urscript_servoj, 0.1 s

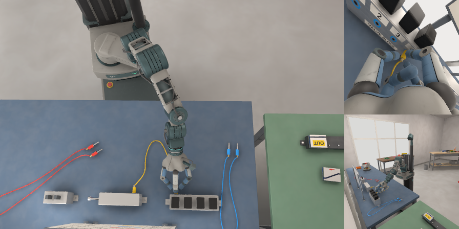R joints -59 41 41 96 22 -4 110, 749 212 44, 77 -14 -62, -18 -98 0, 21, tips 0 -20 157, 27 0 158, 0 20 158, 24 0 99. Torso joints 552. Base. Camera 833 244 1292, -31 0 -95, 16 99 -5
servoj([-1.0381, 0.7168, 0.7149, 1.6770, 0.3855, -0.0778, 1.9284])
rq_move(221)
set_thumb([0.000, -0.020, 0.157])
set_index([0.027, 0.000, 0.158])
set_middle([0.000, 0.020, 0.158])
set_ring([0.024, 0.000, 0.099])
set_torso([0.552])
set_base([0.000, 0.000, 0.0000])

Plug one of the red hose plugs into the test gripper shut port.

servoj([-1.0651, 0.7368, 0.6531, 1.7292, 0.3973, -0.0626, 1.9409])
rq_move(222)
set_thumb([0.000, -0.021, 0.157])
